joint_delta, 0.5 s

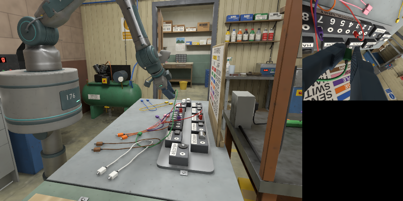R joints 0 51 108 97 35 -93, 632 145 1038, 35 57 -74, -17 82 55, 16. Torso joints 411. Base. Camera 735 -749 1237, -22 94 -25, 97 22 -2

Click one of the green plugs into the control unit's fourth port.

R409586428677414083484 B500500500
